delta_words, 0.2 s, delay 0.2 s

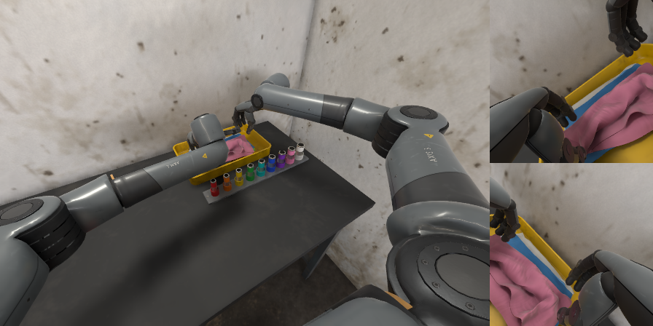R -5 410 653, -6 100 4, -71 -7 70, 37, tips 17 20 123, 26 73 125, 6 73 124, -15 73 121. L -145 444 539, -4 99 14, 53 14 -84, 42, tips 17 -18 123, 26 -76 124, 6 -76 124, -15 -77 121. Base. Camera 1311, 0 68 74, 100 0 0

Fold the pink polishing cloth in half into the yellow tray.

R left 1 up 3 away 8 tipnear 1 cw 12 tipleft 2 close 1t500500500i500500500m500500500r500500500 L right 2 near 1 tipaway 0 open 1t500500500i500500500m500500500r500500500 B500500500
